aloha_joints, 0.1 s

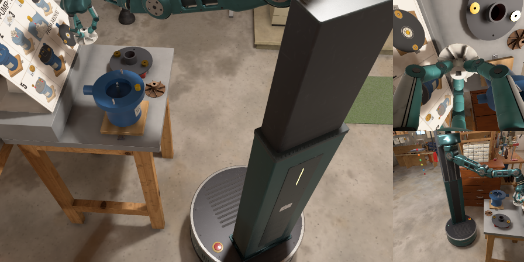R joints -43 61 37 -17 -63 -153, 569 422 229, 0 0 -100, -95 -32 0, 21, tips 0 -19 151, 16 9 152, -16 9 152. Torso joints 752. Base. Camera -533 507 1050, 54 -25 -81, -42 -91 0
[-0.756, 1.073, 0.654, -0.301, -1.094, -2.663, 0.14, 0.000, -0.019, 0.151, 0.016, 0.009, 0.152, -0.016, 0.009, 0.152, 0.752, 0.000, 0.000, 0.000]

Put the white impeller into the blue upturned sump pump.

[-0.755, 1.069, 0.626, -0.305, -1.066, -2.654, 0.04, 0.000, -0.008, 0.146, 0.001, 0.001, 0.143, -0.001, 0.001, 0.143, 0.774, 0.000, 0.000, 0.000]
